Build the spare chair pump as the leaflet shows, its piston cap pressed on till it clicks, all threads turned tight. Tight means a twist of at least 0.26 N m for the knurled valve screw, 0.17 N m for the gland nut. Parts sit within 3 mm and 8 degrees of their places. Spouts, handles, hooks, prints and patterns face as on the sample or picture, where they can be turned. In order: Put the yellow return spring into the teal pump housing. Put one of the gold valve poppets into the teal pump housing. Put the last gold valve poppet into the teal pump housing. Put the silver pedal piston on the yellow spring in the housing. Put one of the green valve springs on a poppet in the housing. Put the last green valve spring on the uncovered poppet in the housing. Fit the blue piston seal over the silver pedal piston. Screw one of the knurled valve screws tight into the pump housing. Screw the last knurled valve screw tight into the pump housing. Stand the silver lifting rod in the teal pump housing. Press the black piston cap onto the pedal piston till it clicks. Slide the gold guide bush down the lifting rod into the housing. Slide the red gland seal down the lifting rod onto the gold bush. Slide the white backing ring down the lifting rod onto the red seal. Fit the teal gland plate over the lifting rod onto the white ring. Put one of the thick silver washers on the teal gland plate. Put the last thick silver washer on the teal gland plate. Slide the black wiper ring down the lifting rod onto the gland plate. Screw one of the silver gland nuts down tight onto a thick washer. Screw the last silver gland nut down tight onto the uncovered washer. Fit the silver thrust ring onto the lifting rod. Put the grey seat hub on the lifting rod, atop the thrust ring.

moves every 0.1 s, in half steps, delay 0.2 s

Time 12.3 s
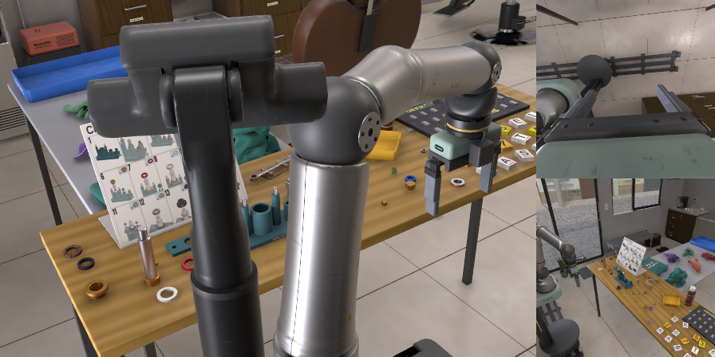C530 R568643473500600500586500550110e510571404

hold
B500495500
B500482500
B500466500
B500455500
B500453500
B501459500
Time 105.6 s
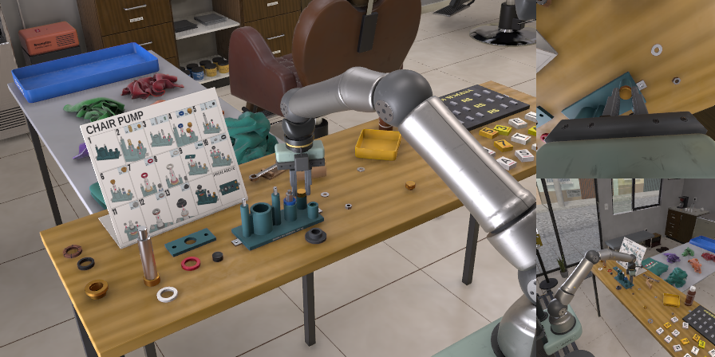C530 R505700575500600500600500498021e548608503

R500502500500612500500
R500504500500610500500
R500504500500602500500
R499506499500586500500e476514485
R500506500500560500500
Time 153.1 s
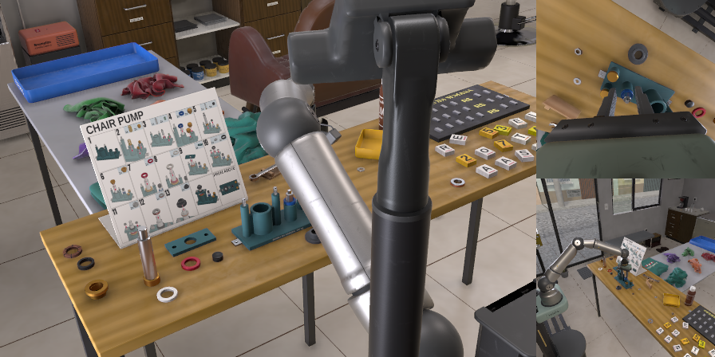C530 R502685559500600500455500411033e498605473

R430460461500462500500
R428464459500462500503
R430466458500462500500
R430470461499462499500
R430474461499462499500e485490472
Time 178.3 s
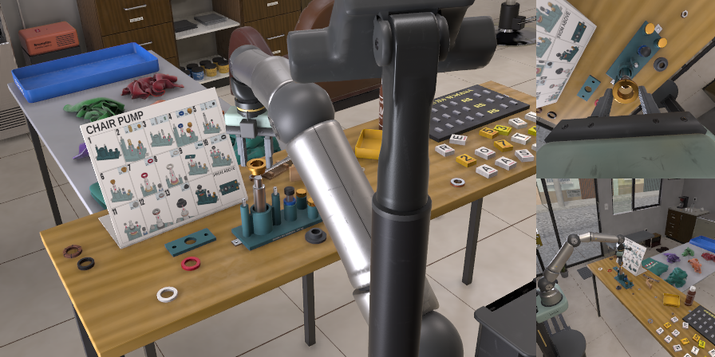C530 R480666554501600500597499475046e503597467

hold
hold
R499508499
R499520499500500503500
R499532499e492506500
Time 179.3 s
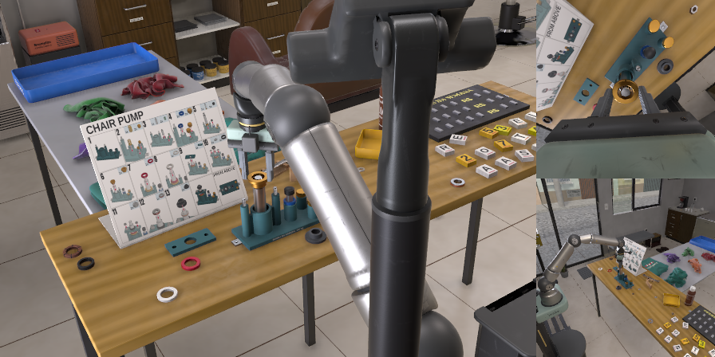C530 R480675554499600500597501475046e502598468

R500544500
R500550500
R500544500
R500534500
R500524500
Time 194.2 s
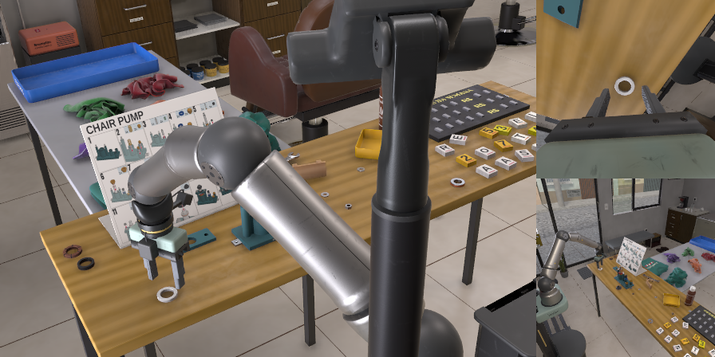C530 R432703502500600500587500451058e479598441

R500500500
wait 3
R500506500
R499514501
R499526501
R499532501500502500497
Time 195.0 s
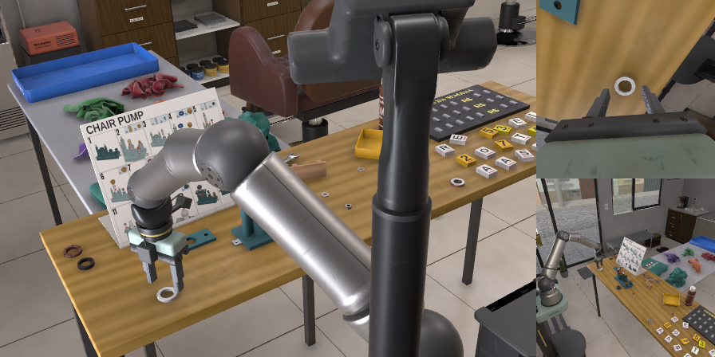C530 R431705502500600500587500451058e478598441

R500528500
R500518500500500500500
R500508500
hold
hold
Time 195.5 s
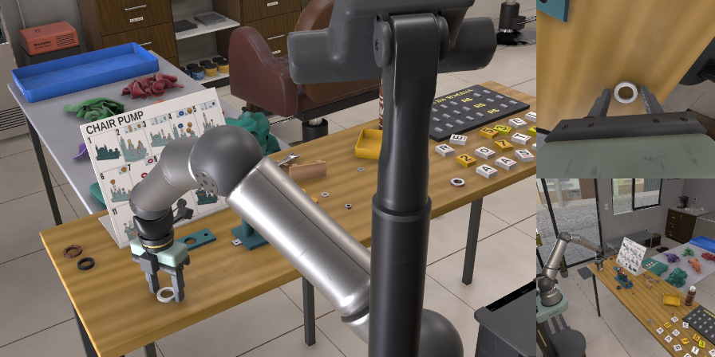C530 R431712502500600500587500450055e476602443

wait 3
R500500500500500500460
R500500500500500500460
R500500500500500500460
R500500500500500500490
R500496500500500500490
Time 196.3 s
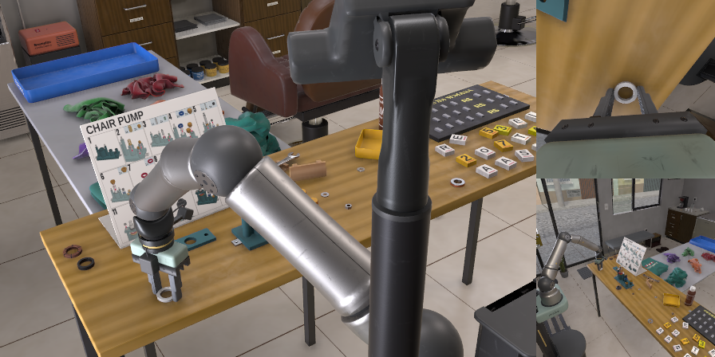C530 R431712502500600500587500450041e476602443

R501486501500500500490
R507470507
R517456519
R531444535
R542434546
R549428553
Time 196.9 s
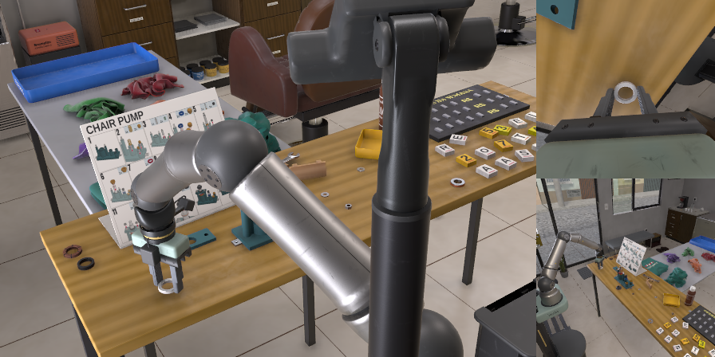C530 R433706504500600500587500450041e479599443

R551428554
R552432555
R555434558
R557438562
R558444564
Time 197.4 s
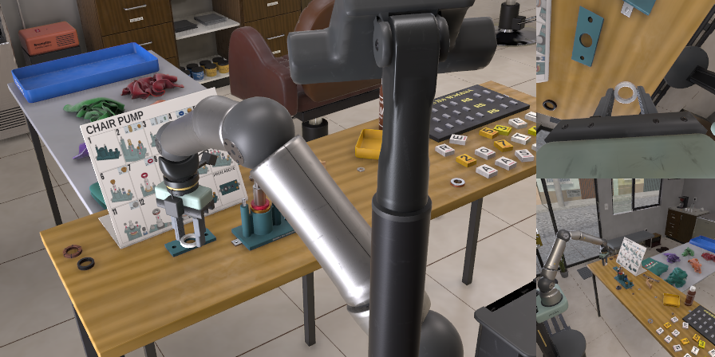C530 R446687518500600500587500450041e488593446

R561454566
R564462569
R567470572e514514538
R568478573
R562486568
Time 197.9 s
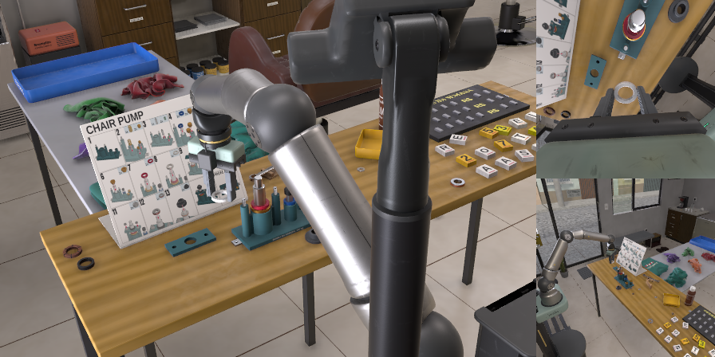C530 R463672536500600500587500450041e496592455

R555494558
R539502543
R523510525
R510510510
R503504503
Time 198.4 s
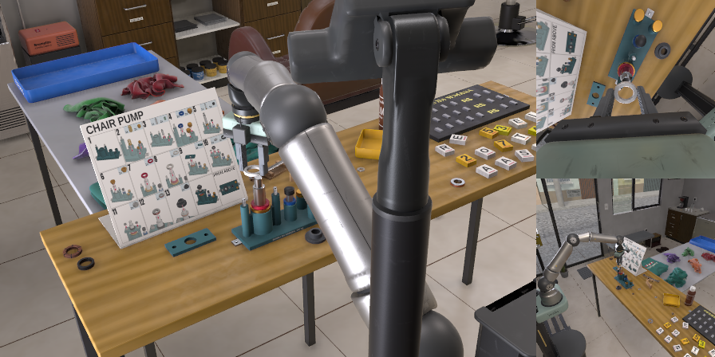C530 R479669553500600499587500450041e500597466

R499502501
hold
hold
hold
R500508500
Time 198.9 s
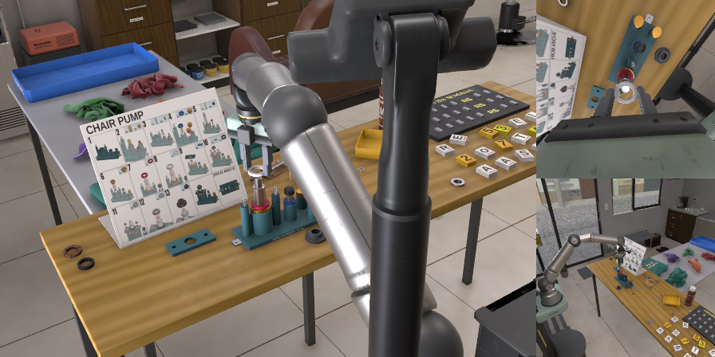C530 R480670554500600500587500450041e500598467

R500520500
R499534501
R500540500
R500534500
R500526500
R500528500
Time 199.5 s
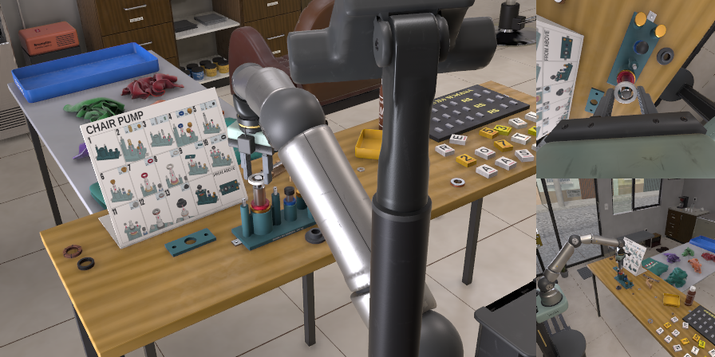C530 R480677554500600500587500450041e500600468

R500534500
R500538500
R500538500
R500530500
R500518500
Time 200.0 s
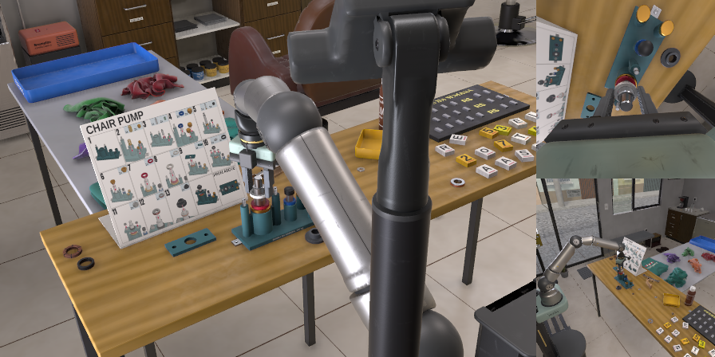C530 R480686554500600500587500450041e498602469

R500508500
hold
hold
R500500500500500500511
hold
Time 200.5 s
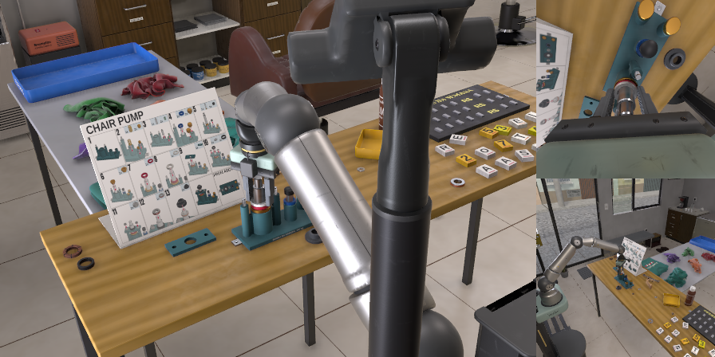C530 R480690554500600500587500450041e498603470

hold
hold
R500494500
R500484500
R500464500
R500442500
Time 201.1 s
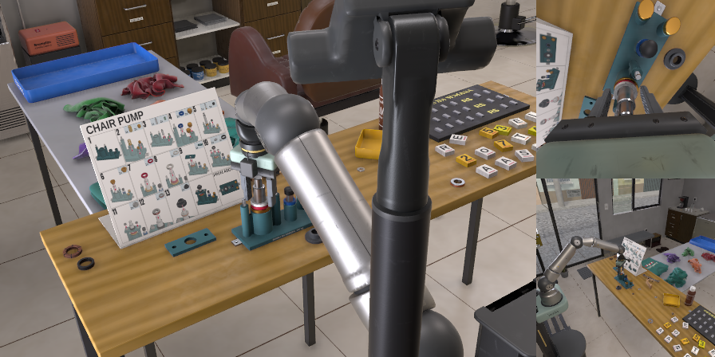C530 R480690554500600500587500450052e498603470

R490426499500502500500
R473418496500508500500
R446434490500518500507
R418462485501528499500
R402496481499534499503
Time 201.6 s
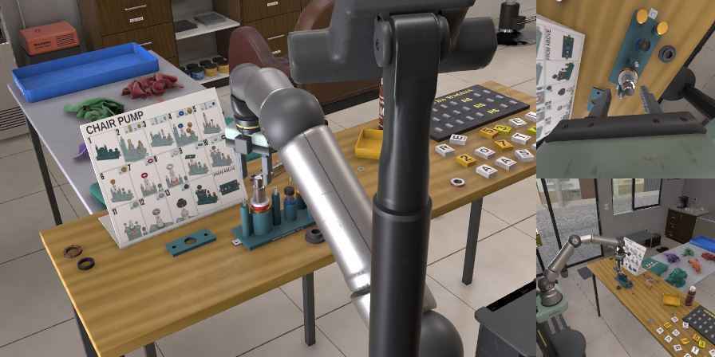C530 R478673554500600500585500448052e499599467

R401528483500534500500
R410552484500530500500
R420570485500526500500
R433582489500524500500
R443590490501520501500
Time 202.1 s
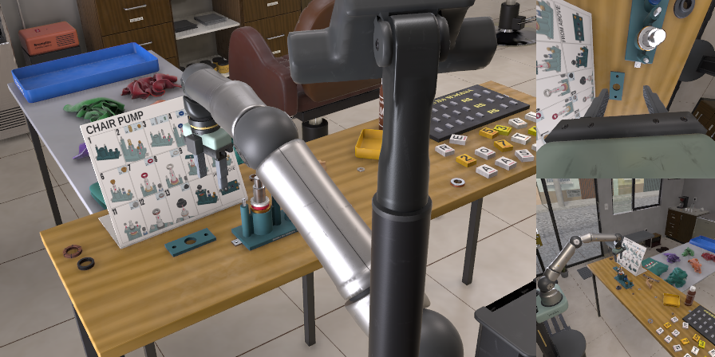C530 R453674549500600500567499426062e488607467

R457590493501514501500e463544501
R474582495500508500500
R489564497500504500500
R496542499
R499522499
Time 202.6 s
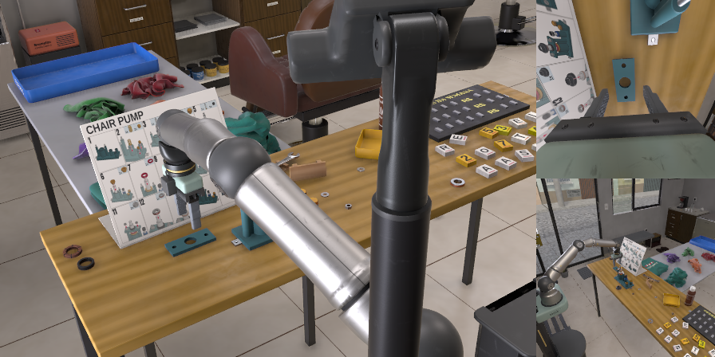C530 R439698547501600500554499416062e478620468

hold
R500502500
hold
hold
hold
R501506501
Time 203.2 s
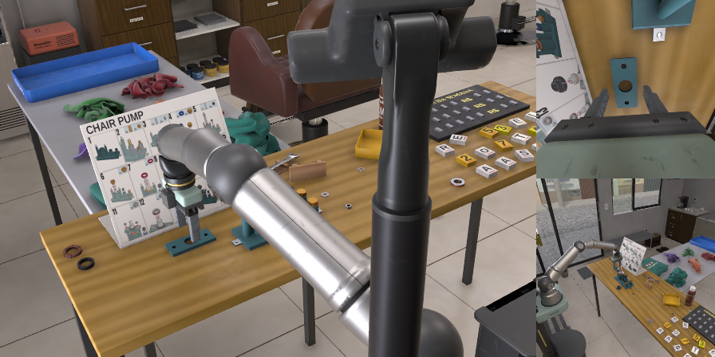C530 R438704547500600500553500415062e477622468

R501514501500502500500
R500526500
R500532500
R499528501
R500518500
R500510500
